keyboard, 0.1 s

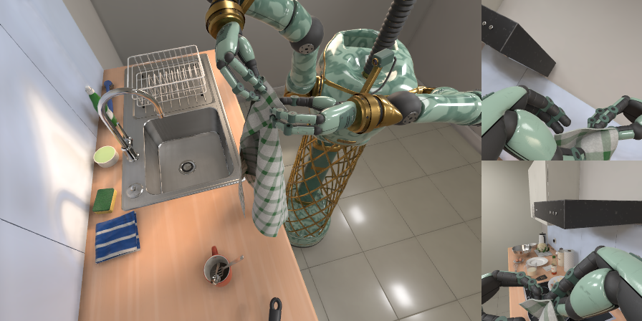R 18 257 306, 59 64 -49, -47 -21 -85, 0, tips 7 31 105, 17 35 103, 3 43 106. L 54 280 289, -90 9 42, 43 21 88, 28, tips 13 -19 104, 18 -60 105, 4 -60 105. Camera 1771, -4 83 56, 100 4 0

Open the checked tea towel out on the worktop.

L> x8 middle 0 1 0
